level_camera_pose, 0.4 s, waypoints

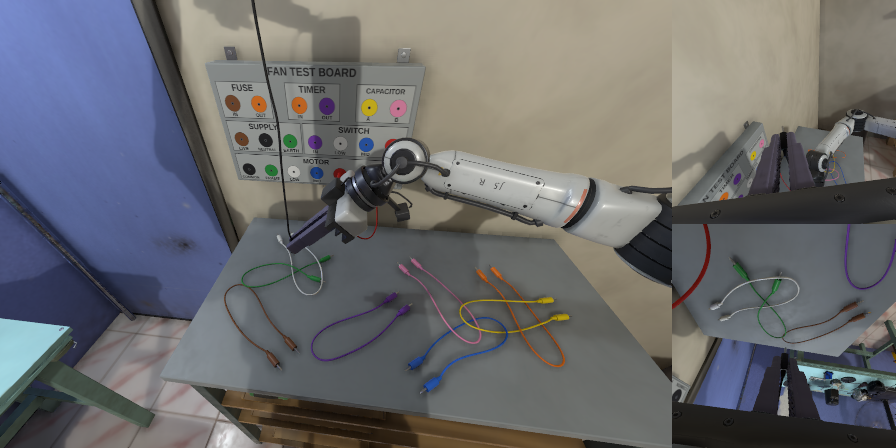R -79 340 347, -70 71 6, -8 0 -100, 11. L -57 -100 364, 85 42 31, 34 0 -94, 11. Base. Head 0 40. Camera 504, 0 64 77, 100 0 0
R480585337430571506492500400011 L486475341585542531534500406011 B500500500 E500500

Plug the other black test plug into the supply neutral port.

R481585337431572507493503400000 L484477342585542533537498407000
